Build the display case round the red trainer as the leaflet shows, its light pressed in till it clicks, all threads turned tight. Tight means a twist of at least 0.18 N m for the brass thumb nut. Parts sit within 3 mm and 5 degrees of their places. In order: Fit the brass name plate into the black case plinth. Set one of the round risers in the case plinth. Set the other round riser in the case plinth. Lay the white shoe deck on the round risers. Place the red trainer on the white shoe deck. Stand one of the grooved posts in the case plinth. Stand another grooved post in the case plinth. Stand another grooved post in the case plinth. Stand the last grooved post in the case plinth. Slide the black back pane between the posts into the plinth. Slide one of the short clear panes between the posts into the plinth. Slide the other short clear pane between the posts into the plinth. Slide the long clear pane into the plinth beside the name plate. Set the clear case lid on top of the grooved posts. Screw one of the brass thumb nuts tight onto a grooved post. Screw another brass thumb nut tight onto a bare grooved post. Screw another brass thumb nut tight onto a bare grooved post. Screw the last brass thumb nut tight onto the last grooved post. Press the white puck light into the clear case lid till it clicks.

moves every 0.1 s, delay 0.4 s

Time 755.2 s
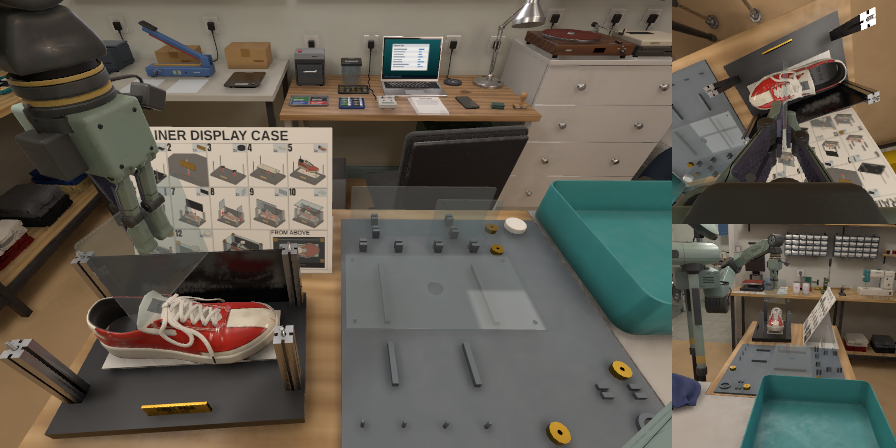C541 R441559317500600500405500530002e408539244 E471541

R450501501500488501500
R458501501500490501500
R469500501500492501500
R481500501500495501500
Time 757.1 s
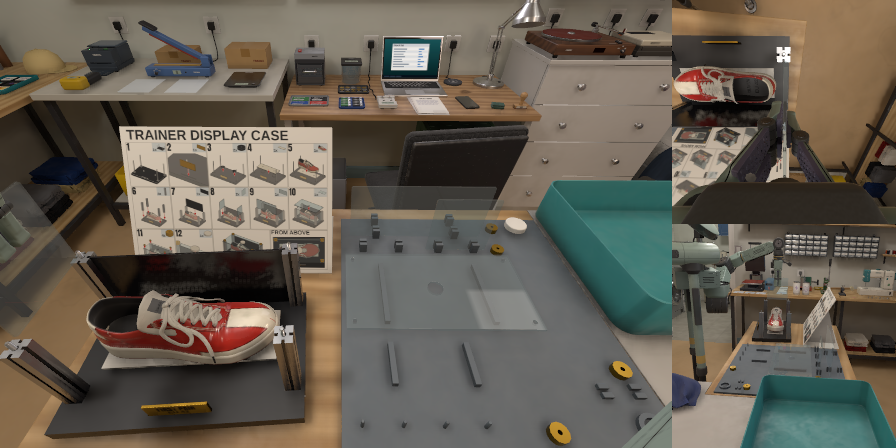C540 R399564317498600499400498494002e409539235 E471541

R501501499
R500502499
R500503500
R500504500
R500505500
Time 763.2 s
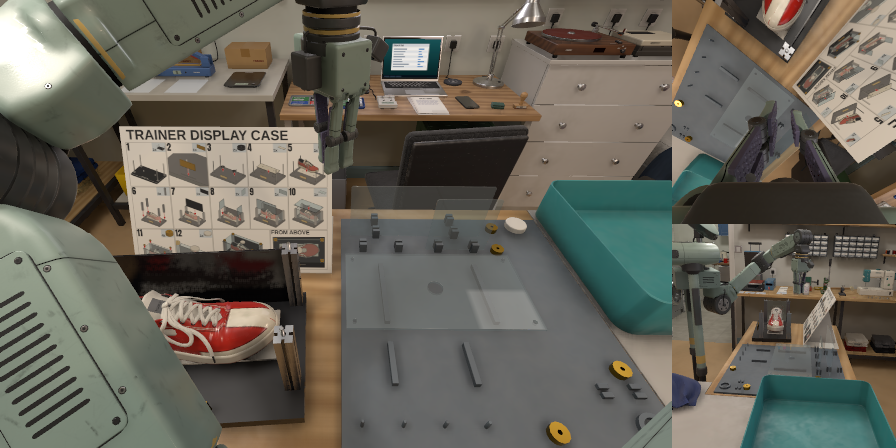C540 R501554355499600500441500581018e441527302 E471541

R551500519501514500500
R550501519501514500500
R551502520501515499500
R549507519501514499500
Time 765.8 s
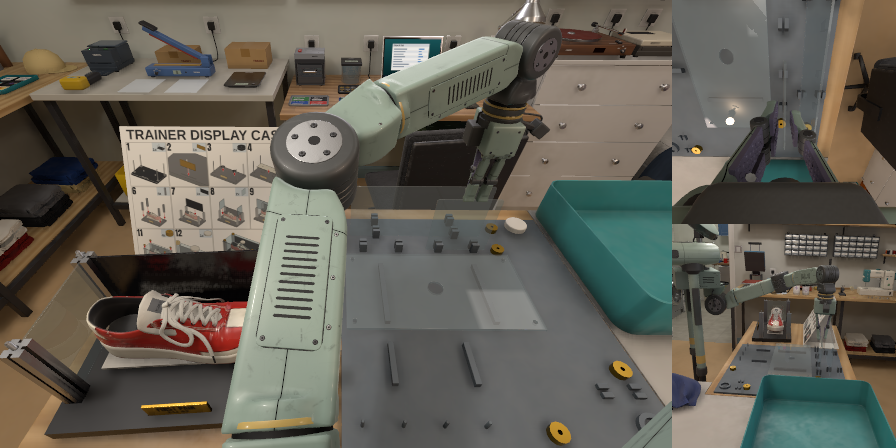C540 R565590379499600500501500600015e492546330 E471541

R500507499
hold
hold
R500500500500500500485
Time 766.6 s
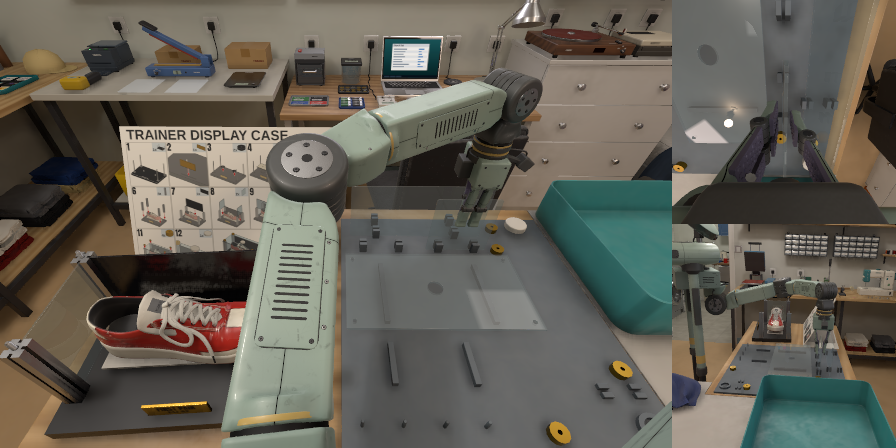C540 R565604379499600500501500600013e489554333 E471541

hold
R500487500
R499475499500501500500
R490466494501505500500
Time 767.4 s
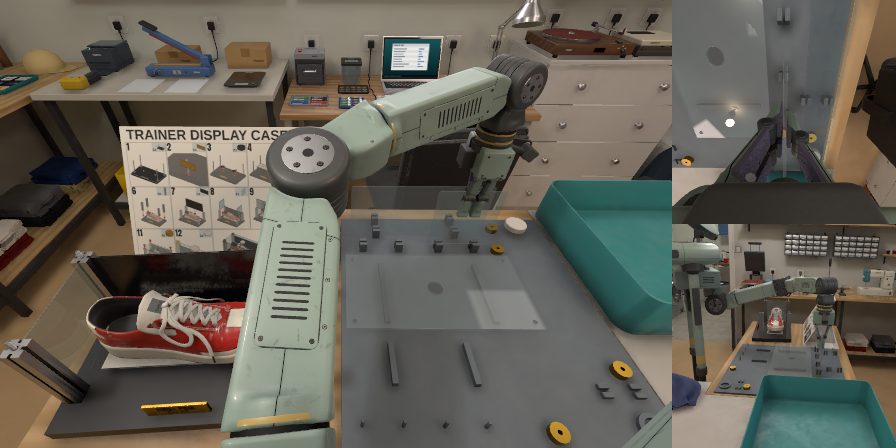C540 R565598379499600500502500600002e490551332 E471541

R461482475499520500500
R460483474499520500500
R461483474499520500500
R461483474499520500500
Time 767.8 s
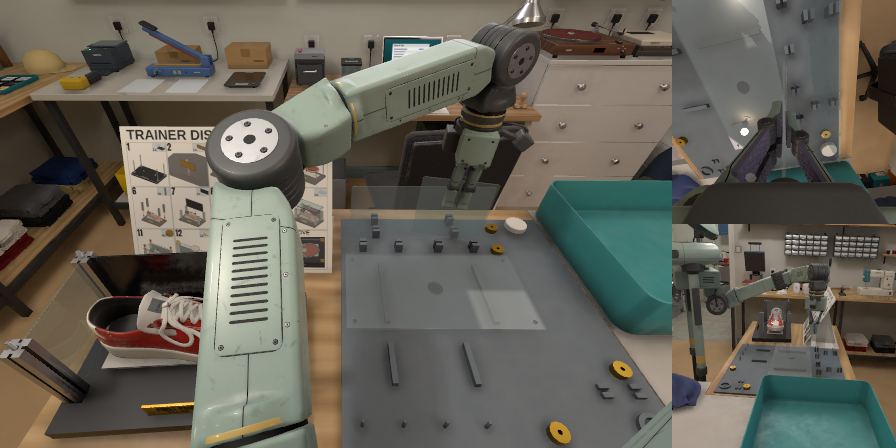C540 R552587370499600501524499597002e476545329 E471541

R461483475499519500500
R460483474499520501500
R460483474499520501500
R460483475499520500500e467497476
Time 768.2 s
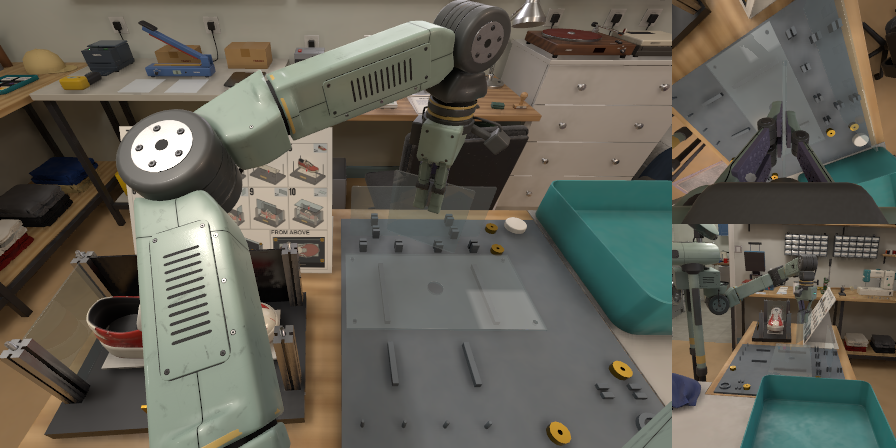C540 R536579359500600501551499586002e458543323 E471541

R461483475499519500500e467492471
R461483474499519500500e469495471
R461483474500520500500e470493467
R460483475500520500500e472494466
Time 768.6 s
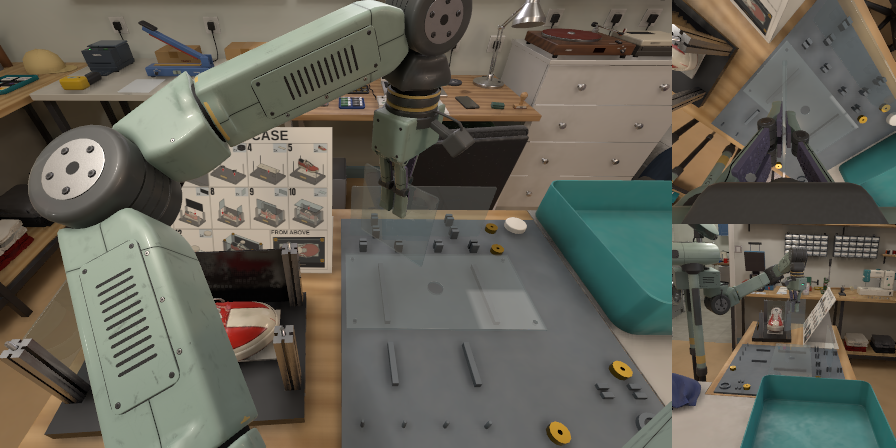C540 R519572348500600501573499568002e443543315 E471541

R461483475499519501500e474493464
R461483474499520501500e476492461
R462484475499519500500e478494460
R465486477499518500500e481494460
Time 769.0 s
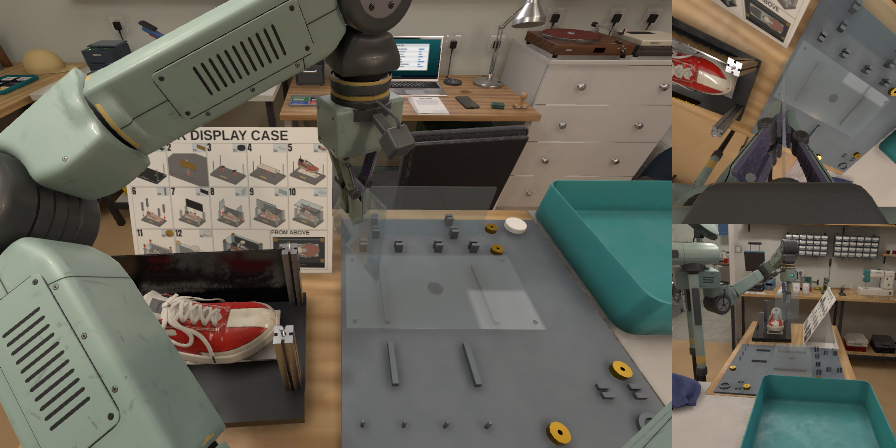C540 R503565337500600501590499544002e429541302 E471541

R472491481499515500500e486498469
R482499488500510501500e490501480
R491507494e493502487
R497507499500501500500e497500493
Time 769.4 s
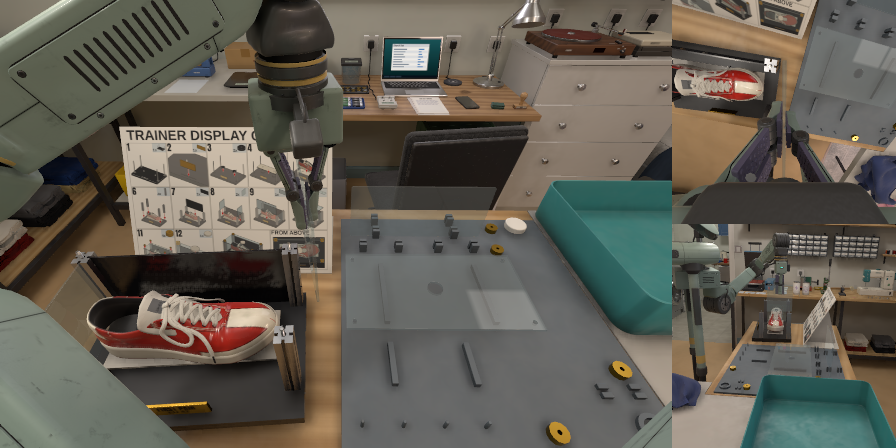C540 R485558326501600500599499515002e417538282 E471541

hold
R500500500
hold
hold
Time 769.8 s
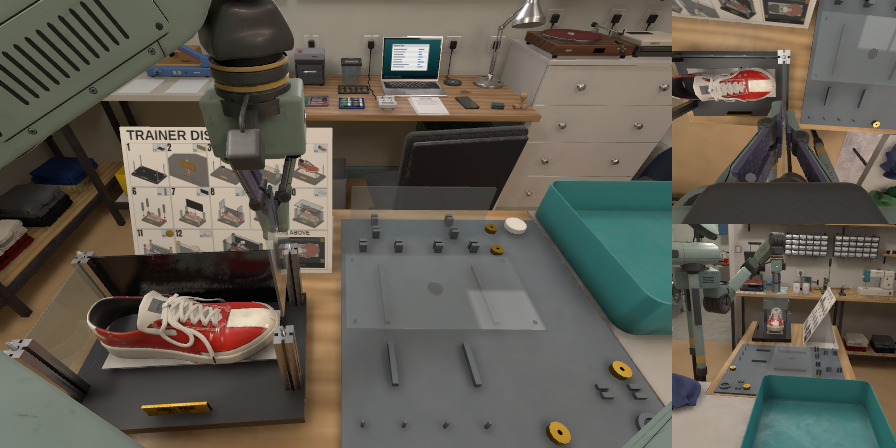C540 R480559322500600500600500506002e414538275 E471541

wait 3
R501507499
R501514499499500501500
R500514500
R500509500
hold
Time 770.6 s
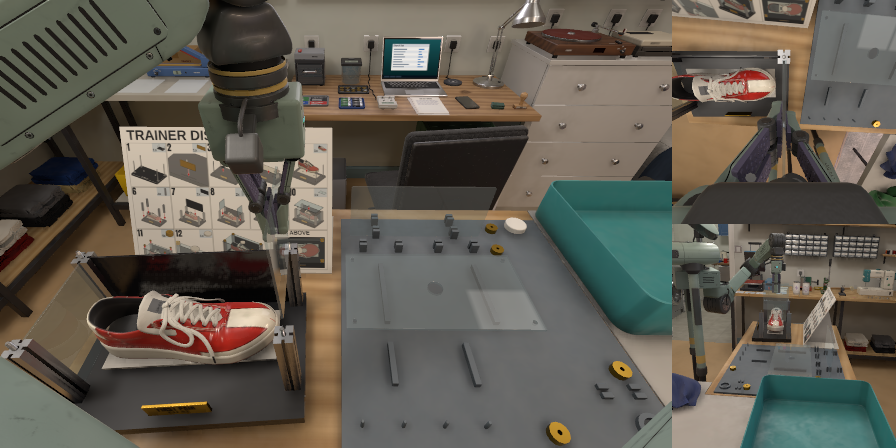C540 R480559322500600500600500506002e414539275 E471541

hold
hold
R500500501
R500501501
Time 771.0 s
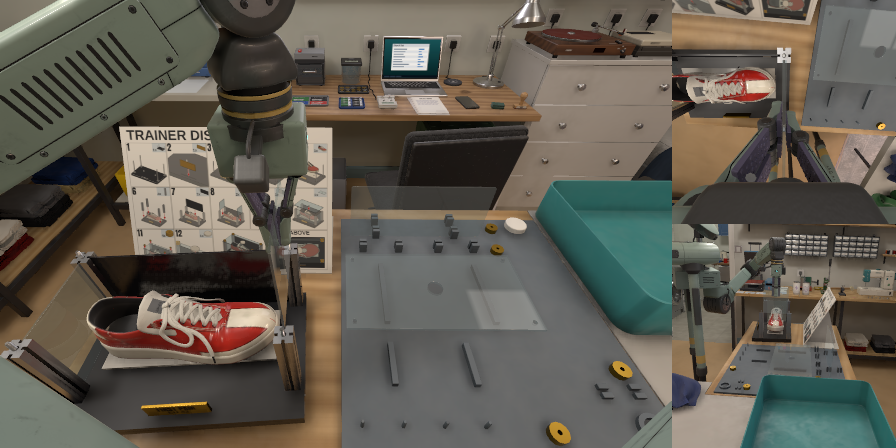C540 R480564322499600499600501506002e413541275 E471541

R500502501
R500503501
R500504500
R500505500
R500504500
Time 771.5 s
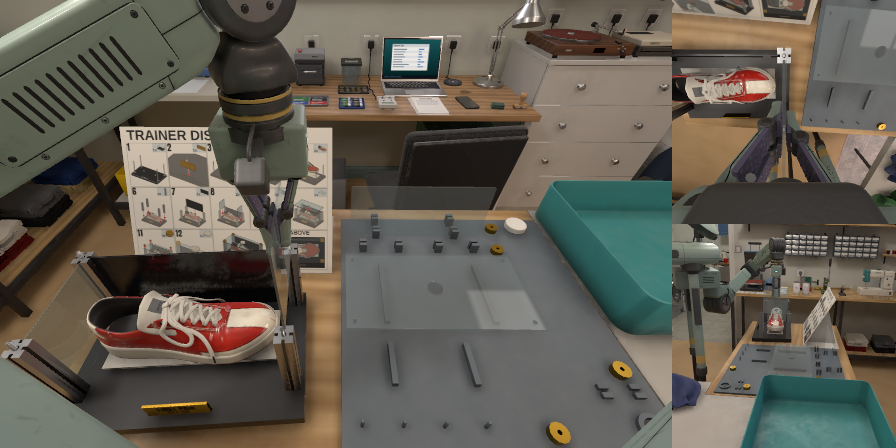C540 R480565322499600499600501506002e413541275 E471541

hold
hold
hold
R500510500
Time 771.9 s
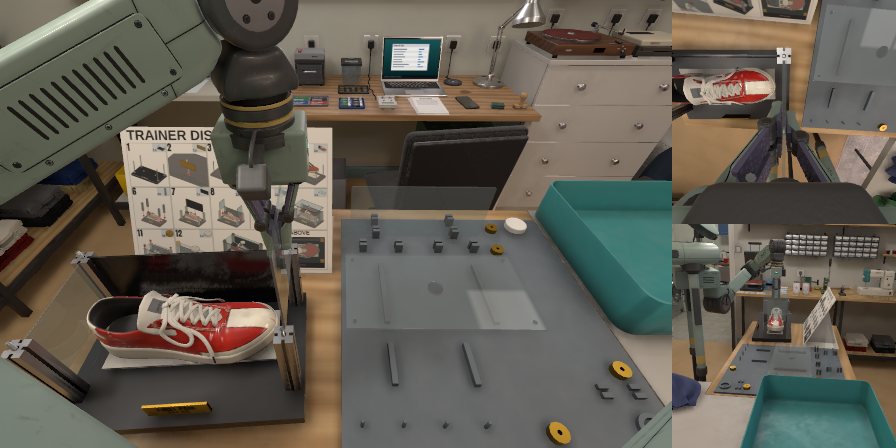C540 R480566322499600499600501506002e412542276 E471541

R500521500
R501532500e494509494
R501538500e494501486
R500542500e494504487
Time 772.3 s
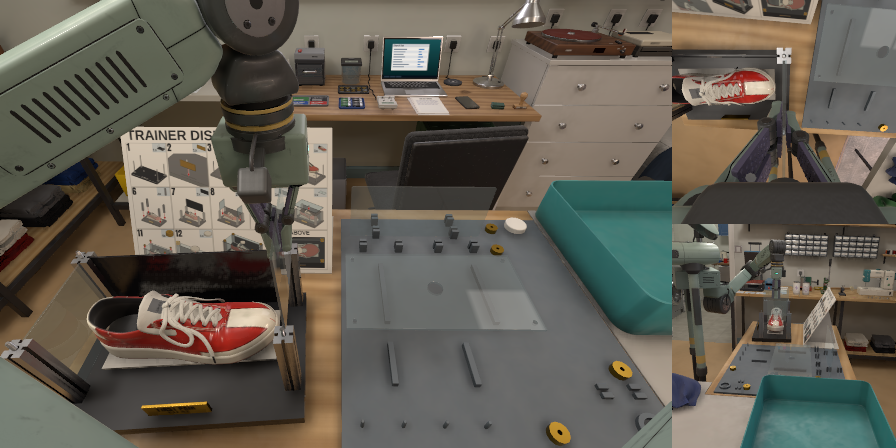C540 R480567323499600499600501506002e412542276 E471541

R500542500e493513494
R500539501e493517499
R500531501
R500521501
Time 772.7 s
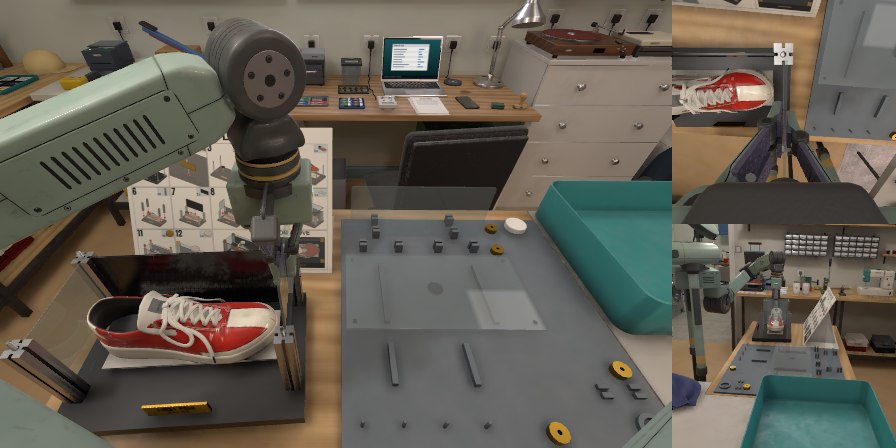C540 R480584322499600499600501506002e409545272 E471541

R501514501
R501509501
R501507501
R500507501
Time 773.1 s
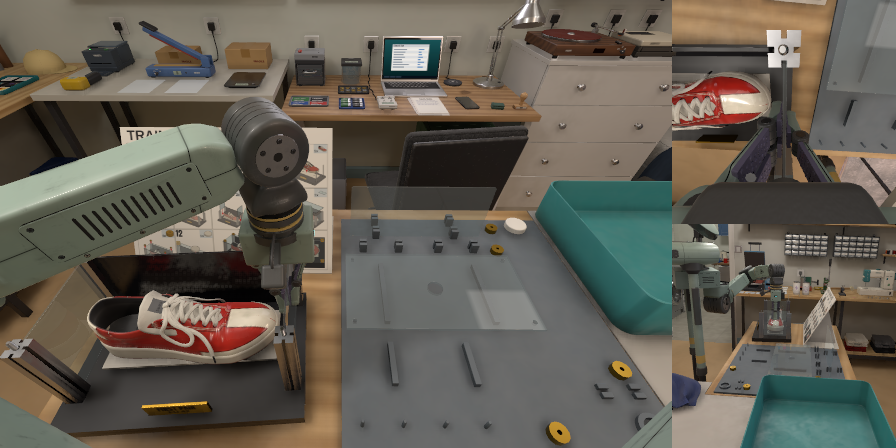C540 R480597322499600499600501506002e407551272 E471541

hold
hold
R501502501
R501498501
R501497501499499500500
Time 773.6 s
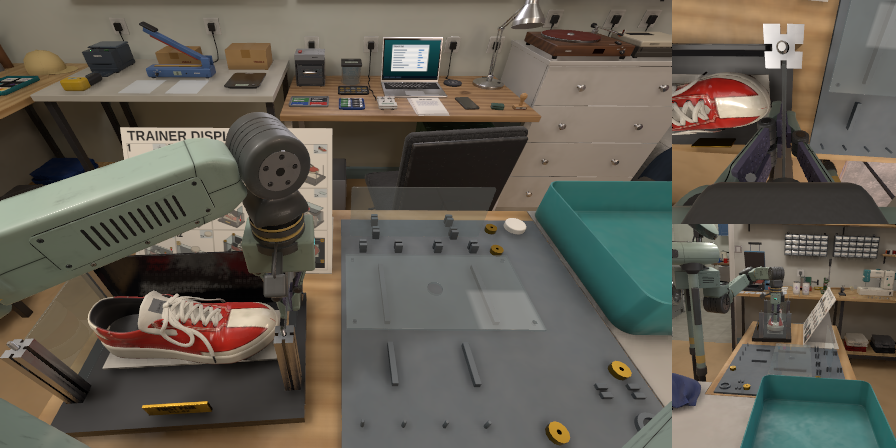C540 R480599323499600500600501506002e407553272 E471541

R500497501500498500500
hold
hold
hold
R501499501
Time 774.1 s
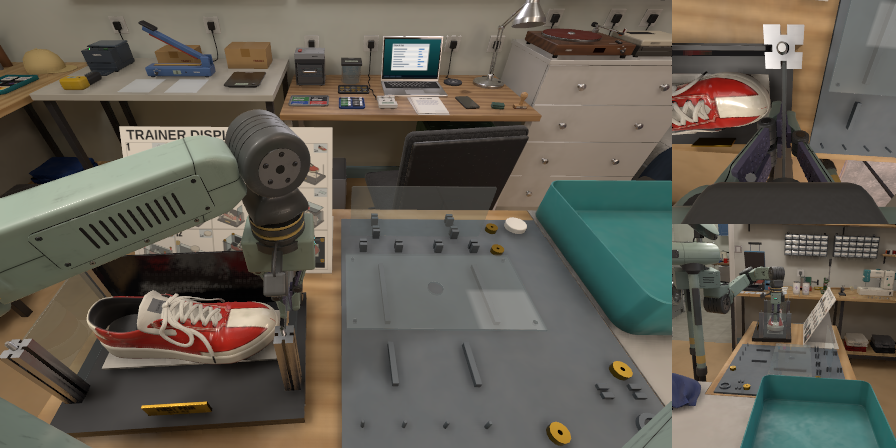C540 R480599322499600499600501506002e407552272 E471541

R501501501
R501503501
R501504501
R501505501
R501506501
R500500501
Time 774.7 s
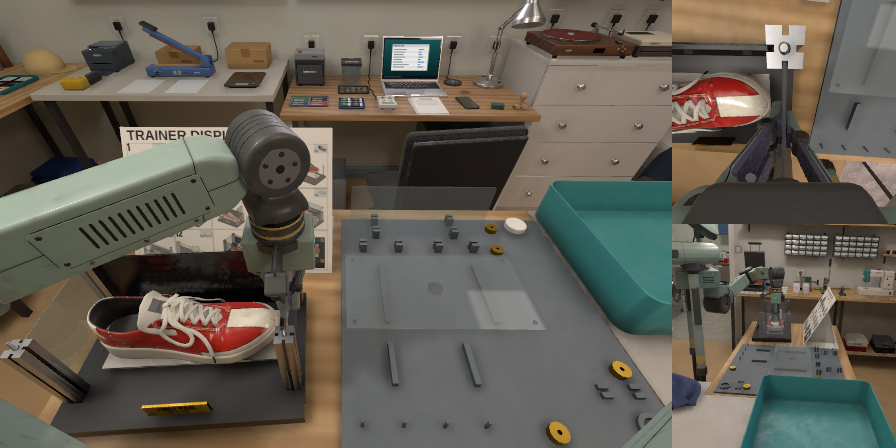C540 R480599322499600500600501507002e407552272 E471541

hold
hold
hold
hold
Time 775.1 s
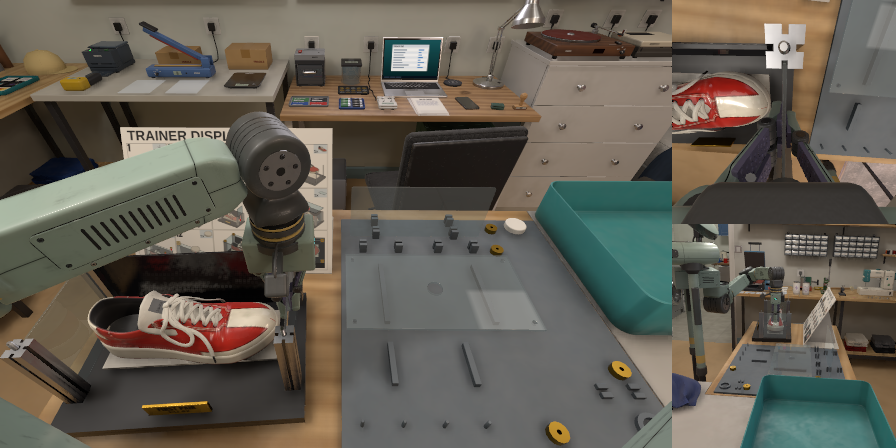C540 R480599322499600500600501507002e407552272 E471541

hold
R501499501
R501498501
R501498501500500499500
R501498501500501499500
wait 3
R500500501
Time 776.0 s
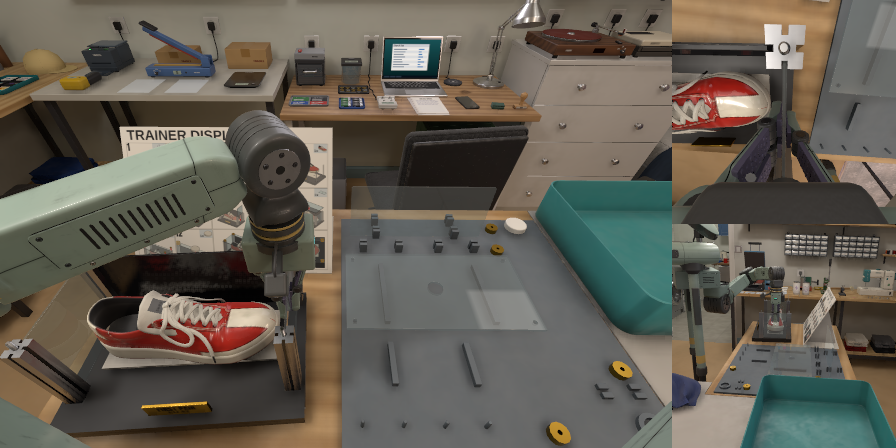C540 R480599322500600500600500507002e407553272 E471541

R500502501
R501503501
R501505501
R501506501
R500500501
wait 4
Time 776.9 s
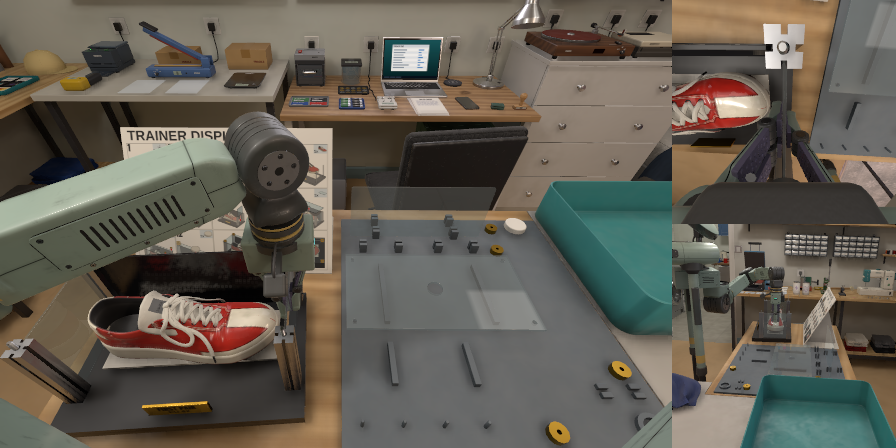C540 R480599323500600500600500506002e407553272 E471541

hold
R500500500
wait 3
R500500500500500500510
R500500500500500500507
hold
hold
R500498500
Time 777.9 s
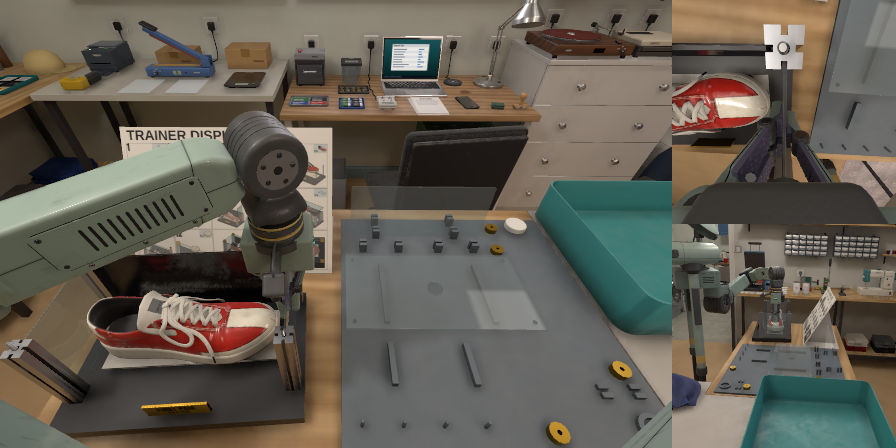C540 R480599322500600500600500506002e407553272 E471541

R500488500
R500475501
R502462502
R505458505499497500505
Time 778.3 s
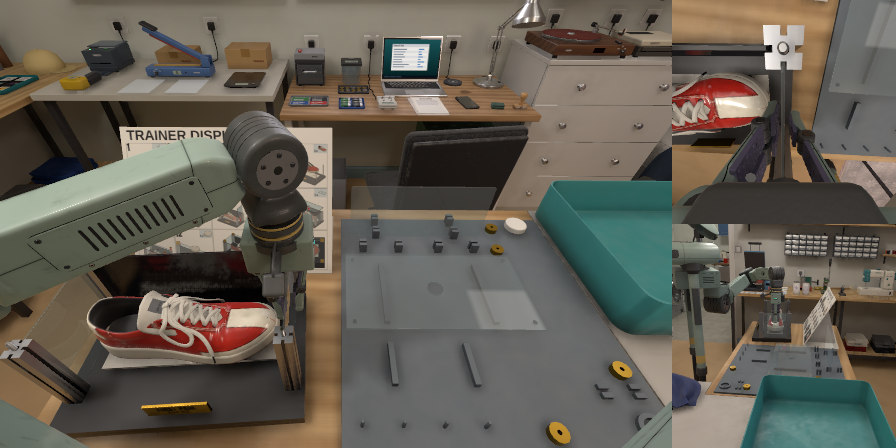C540 R480599322500600500600500506013e407553272 E471541

R514469514499490500500
R524485524500484500500e522471522
R529494529500482500500e524478529
R529496530500481500500e524491537
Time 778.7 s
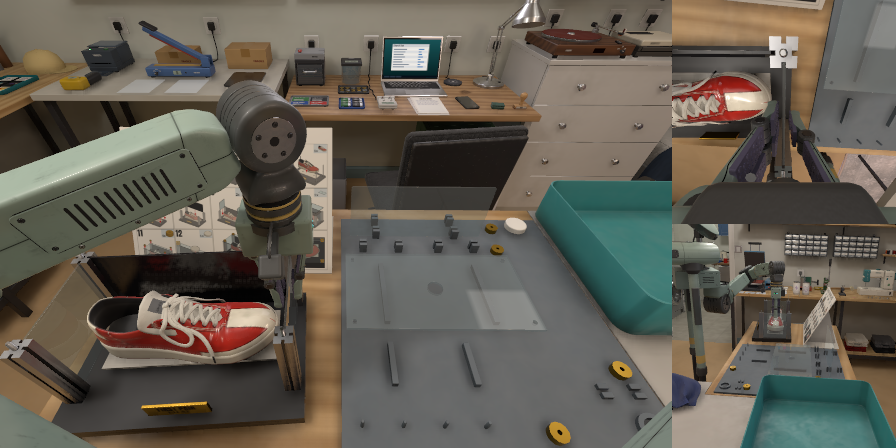C540 R481587323500600500600500507013e410546273 E471541

R529497531500481500500e524499540
R529497531501481500500e524503539
R529497529501481500500e525498532
R529497529501481500500e527493527
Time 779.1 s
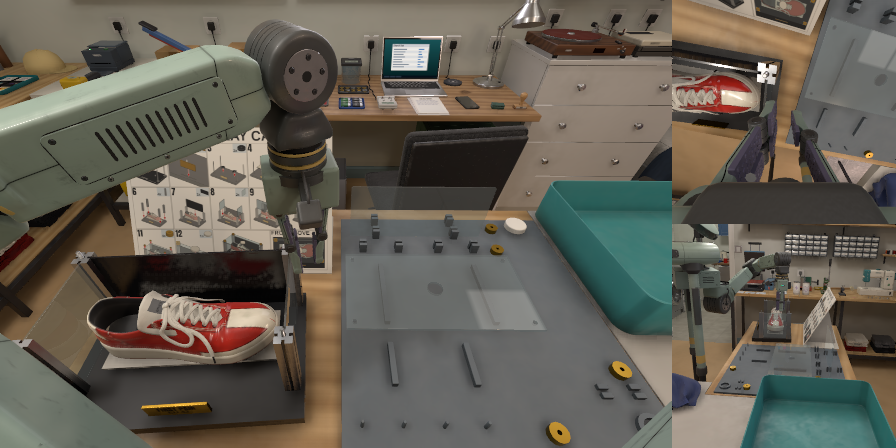C540 R489581331500600499597501525018e416538281 E471541

R529497529501482500500e527500529
R529497529501482500500e529503530
R528498530500481500500e531497525
R528497529500481500500e532495521
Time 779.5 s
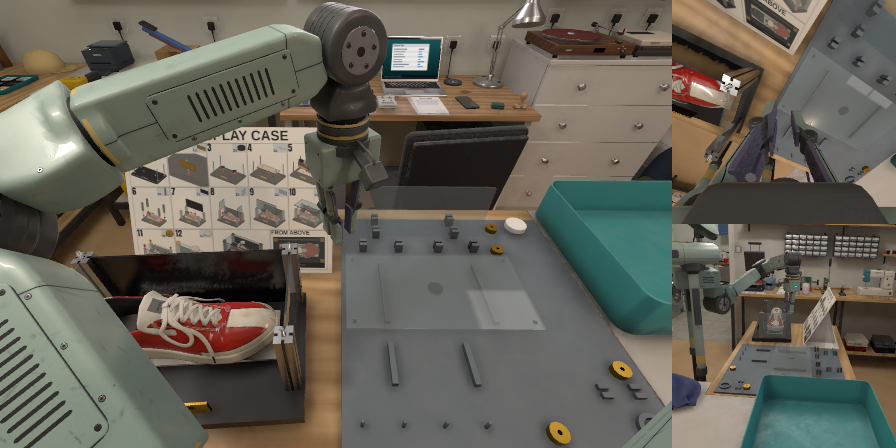C540 R503579346500600499584501554018e430537300 E471541

R529497529501482500500e532504524
R529497529501482500500e533507524
R529498530501481500500
R528498530501481500500
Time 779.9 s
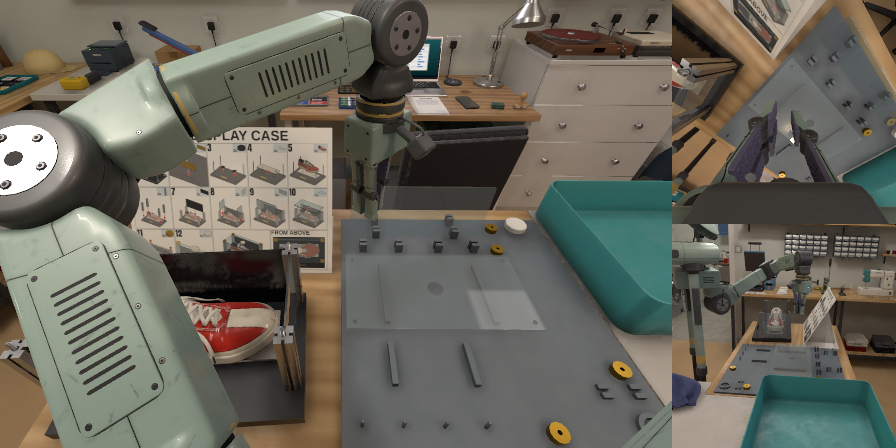C540 R515578358499600499566501575018e444536311 E471541

R528497529501481500500
R529497530501481500500
R529497530501481500500
R527498528501483500500
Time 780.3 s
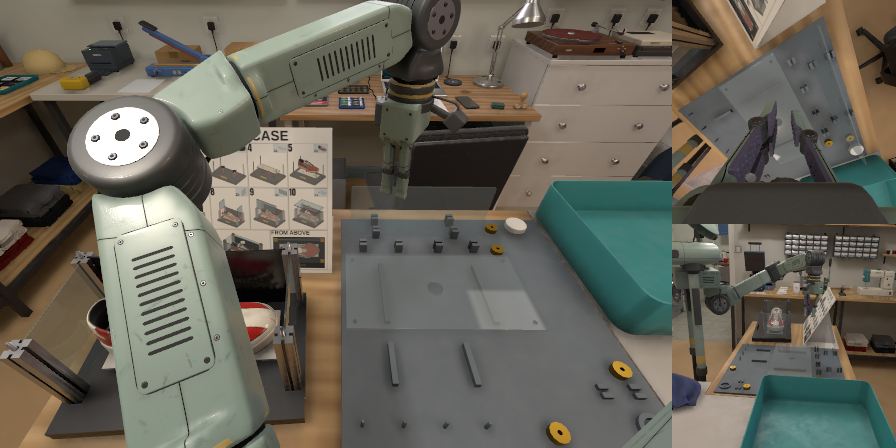C540 R527576371499600499543501590018e459537320 E471541

R525500526501484500500
R520504522501487500500
R511508513501492500500
R505509505
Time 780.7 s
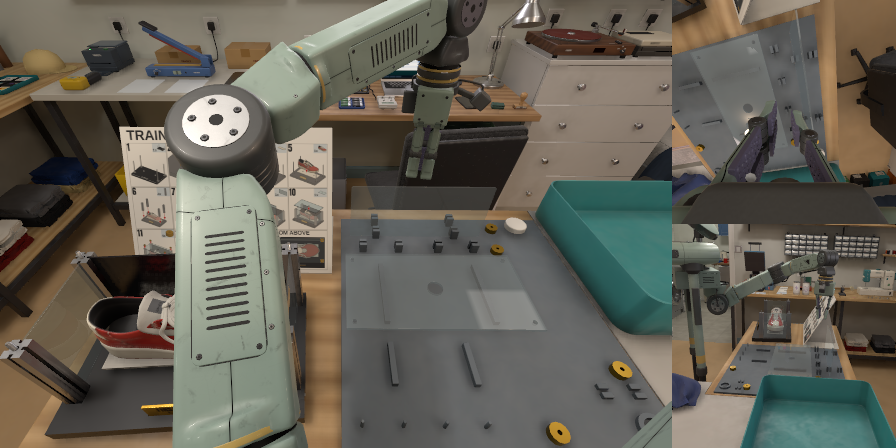C540 R538575382500600499520501598018e473538325 E471541

R501506502
R500503501
hold
hold
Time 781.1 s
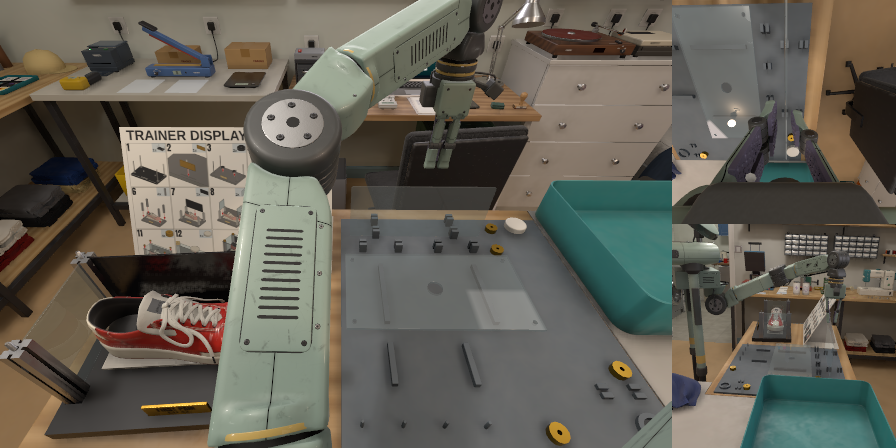C540 R546576391500600499501501600018e487540328 E471541

hold
hold
hold
R498510499500500500497
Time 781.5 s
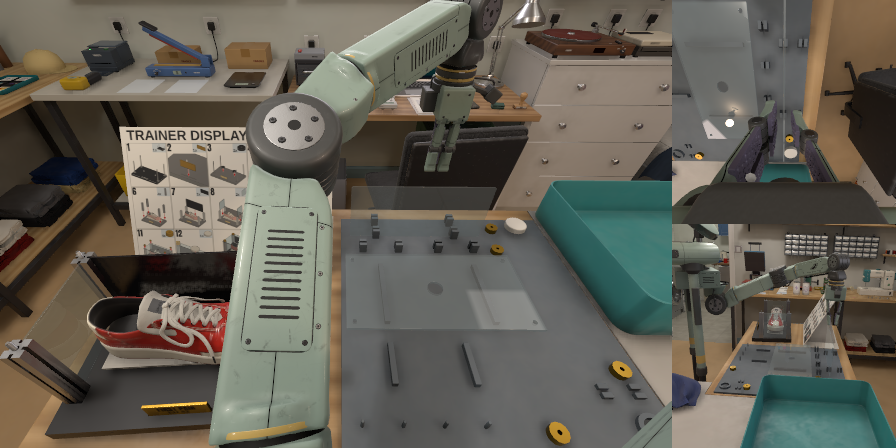C540 R547578391500600500501500600018e487541328 E471541

R495521498501500500497
R493531499501500500497
R493534499
R496537499
R498536499
R500535499
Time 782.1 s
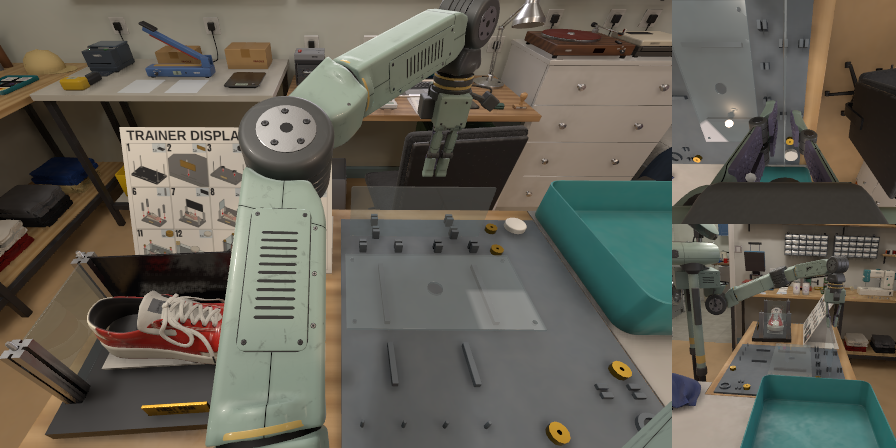C540 R546582391500600500501500600015e484542328 E471541

R500531500
R500523500
R500514500
R500506500
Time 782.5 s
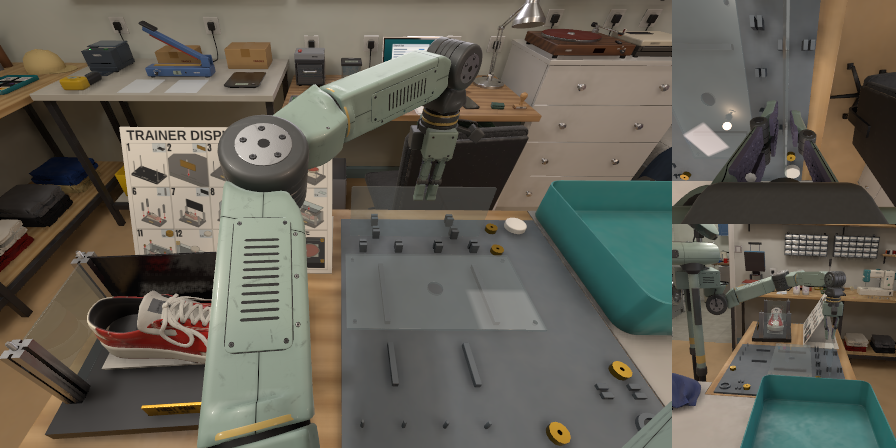C540 R544597390500600501501499600015e477548330 E471541

hold
hold
R500499500500500500485
hold
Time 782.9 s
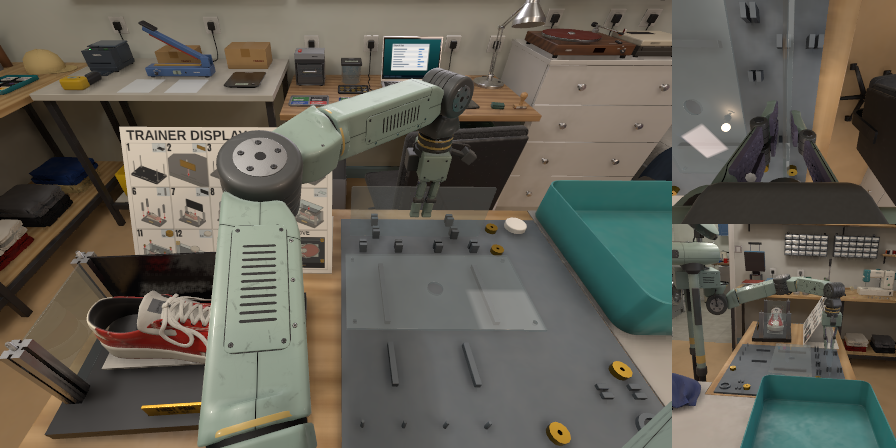C540 R544608390500600501501499600015e475553331 E471541

hold
hold
hold
hold
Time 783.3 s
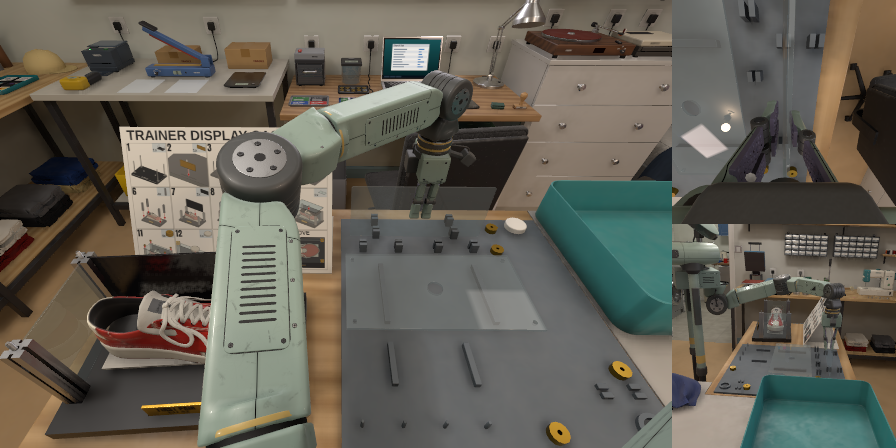C540 R544608390500600501501499600008e475553331 E471541

hold
hold
hold
hold
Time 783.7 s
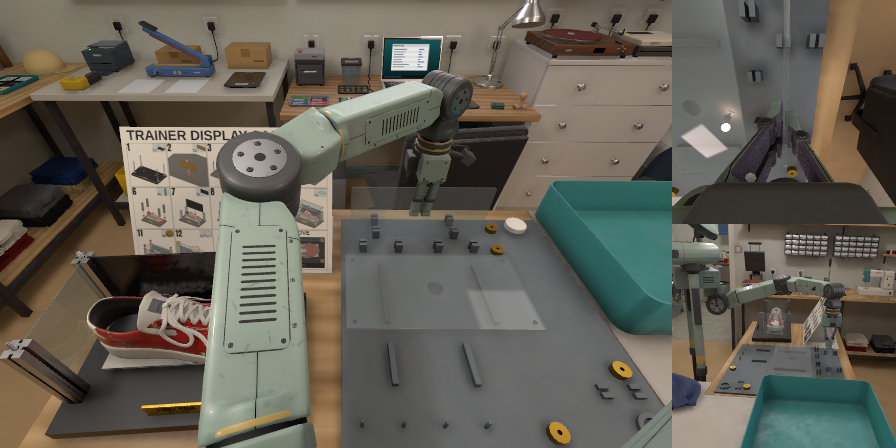C540 R544608390500600501501499600002e475553331 E471541

R500488500
R500475500
R500460499
R500452498
R500447495
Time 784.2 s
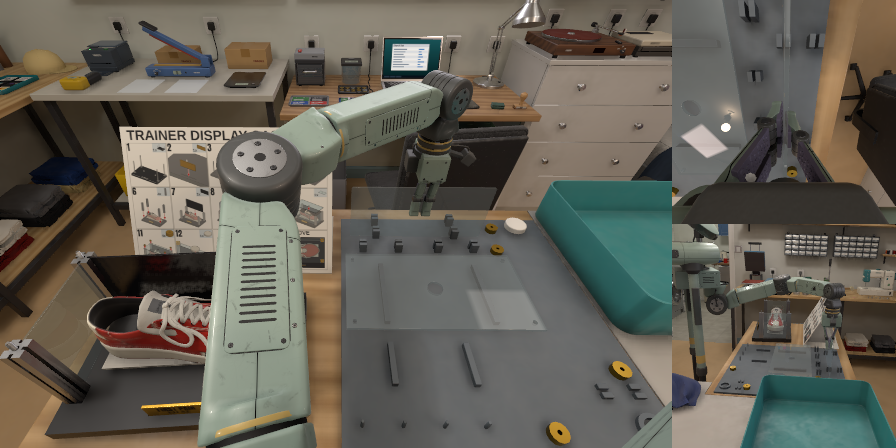C540 R544608390500600501501499600002e475553331 E471541

R500446490
R500449483
R500452476
R499458466
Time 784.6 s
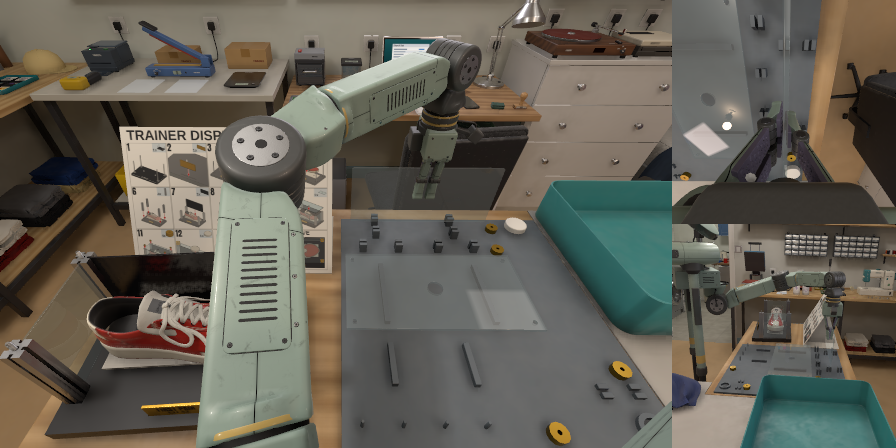C540 R544590389500600501501499600002e479544328 E471541

R499468457
R499482451500499500500e476492491
R498491446e473498493
R495497446499499500500e473506496
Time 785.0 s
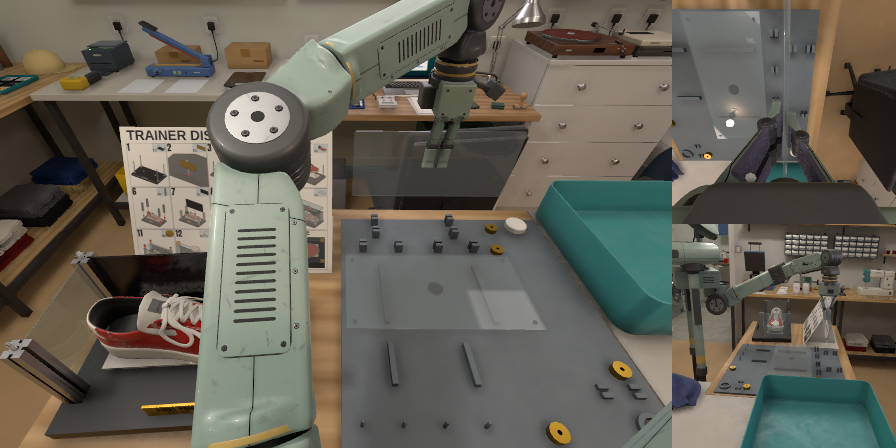C541 R544569381500600501501499600002e478533323 E471541

R492499445e473505494
R487500447498499500500e471501490
R482500447
R476500449499499500500
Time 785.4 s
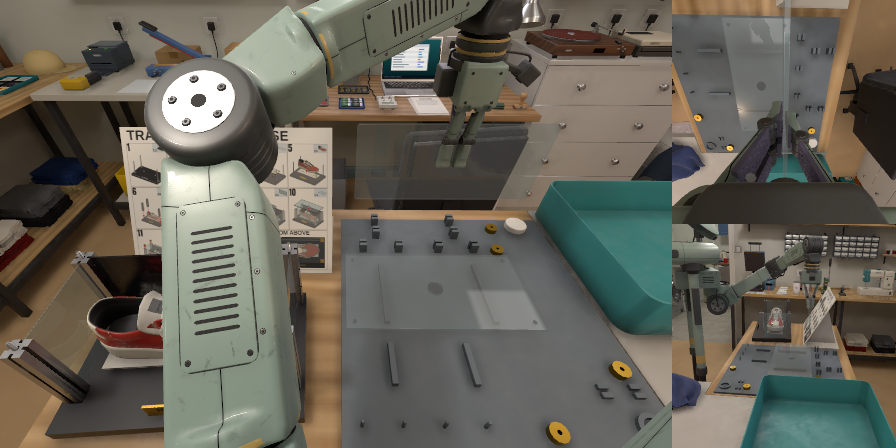C540 R544562363500600502500498600002e469531320 E471541

R472500453499499500500
R466500457
R461500461498499500500
R457500465
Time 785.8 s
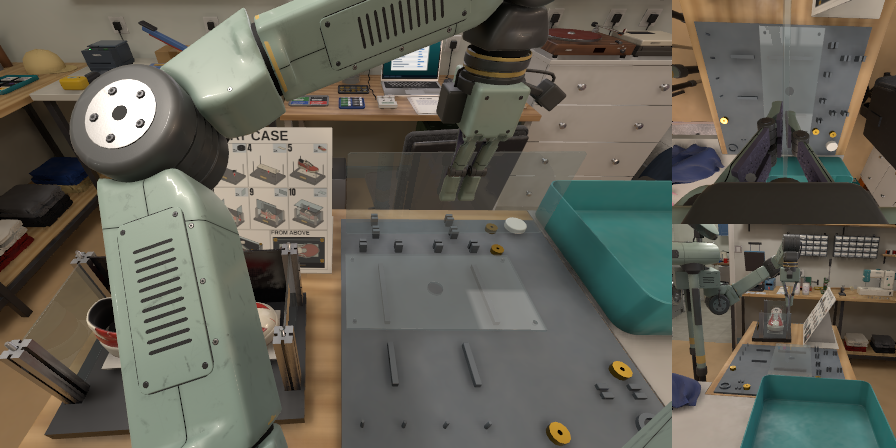C540 R539562340500600502499498600002e457531315 E471541

R454500470499499500500e459511470
R451500473e458514466
R449500477499499501500
R448500481e462517460
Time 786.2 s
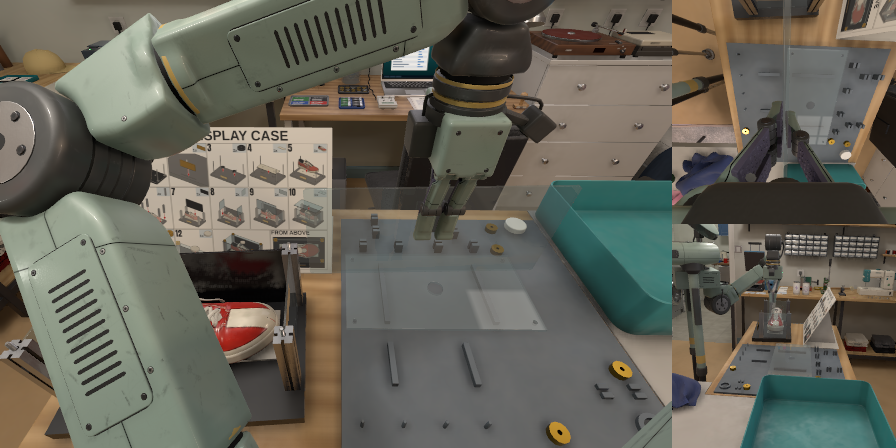C540 R523562320500600501497499600002e437533304 E471541

R447501485499499500500e463509444
R446500487e467503431
R446499489e474501427
R445500492499499501500e482500428
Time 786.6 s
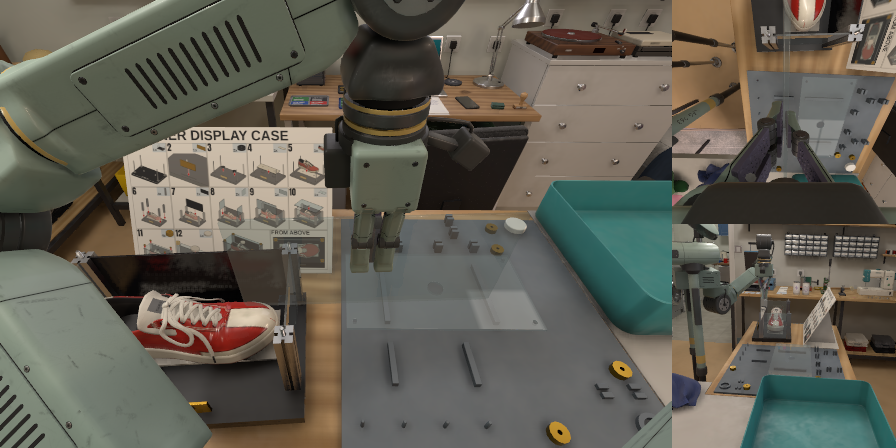C540 R505562309500600501496499600002e424538293 E471541

R445500494e489500430
R444500495500499500500e496500432
R445499496e502498438
R452499498e507494451
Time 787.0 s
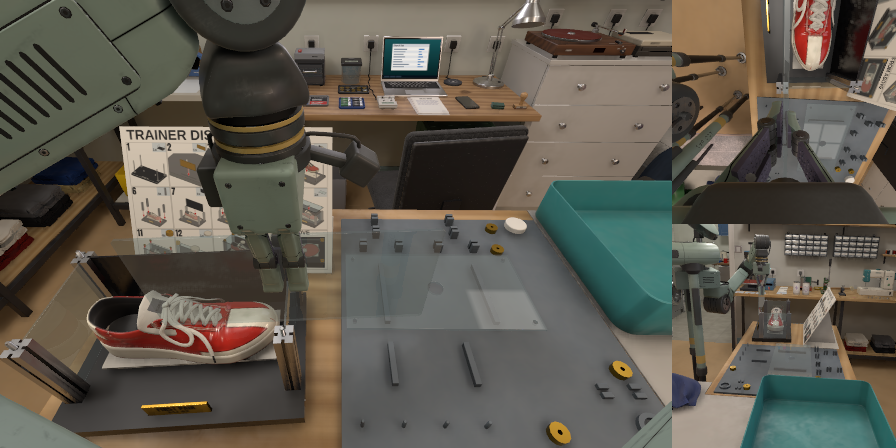C540 R482562304500600501496499600002e410541266 E471541

R459500500500499501500e506497466
R472503501e504499481
R485505501e502500489
R494504501e502498494
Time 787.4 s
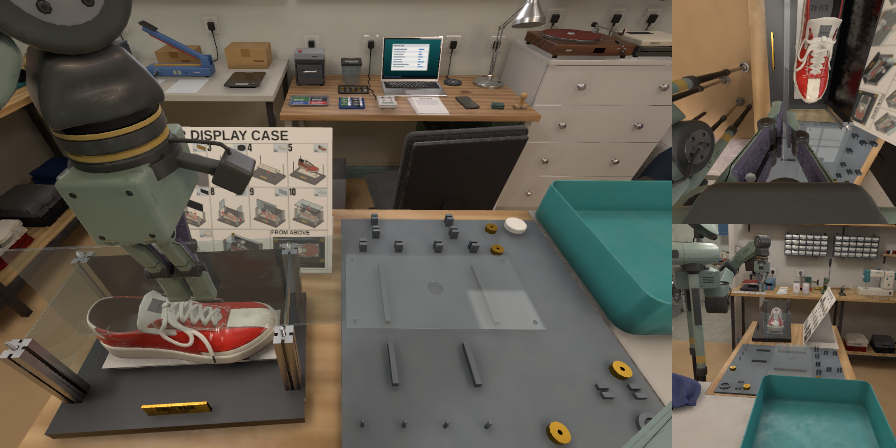C540 R459562301501600500495500600002e407541238 E471541

hold
hold
hold
hold
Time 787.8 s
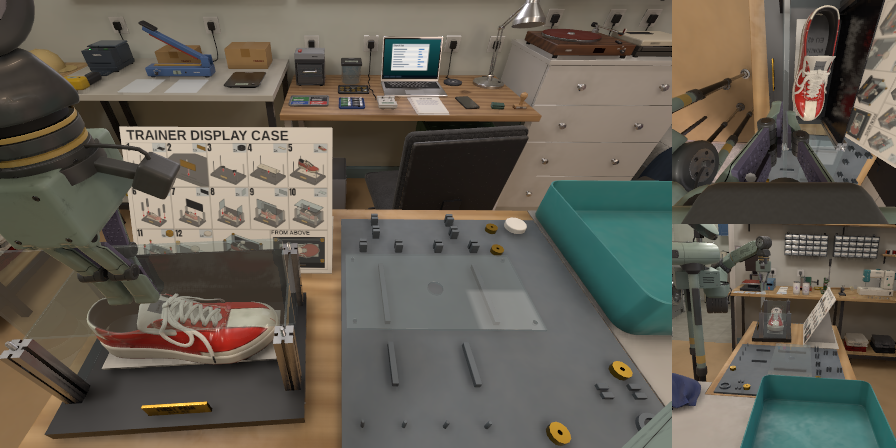C540 R446563301500600500494500600002e409540228 E471541

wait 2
R492504500501500500500
R484508499e501505488
R486510499501500500500e504500485
R493509499e505497488
R499505500e503497494
